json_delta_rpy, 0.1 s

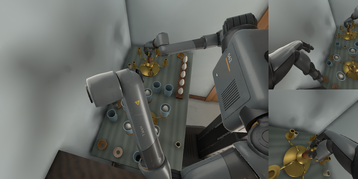R 426 -484 177, 1 0 -100, 69 -72 1, 18, tips 19 30 124, 25 60 124, 6 68 126, -14 43 57. L 561 49 523, 0 -1 -100, -62 78 -1, 96, tips 17 13 122, 29 -106 123, 6 -107 125, -13 -40 67. Base. Camera 394 319 1018, 12 -51 -86, -99 -9 -8

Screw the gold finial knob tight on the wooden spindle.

{"right": {"rotation": {"roll": 0.0, "pitch": 0.1, "yaw": 3.4}, "grip": 0.21, "index": {"index_x": 0.1, "index_y": 1.3, "index_z": 0.0}, "middle": {"middle_x": 0.0, "middle_y": 1.3, "middle_z": 0.2}}}
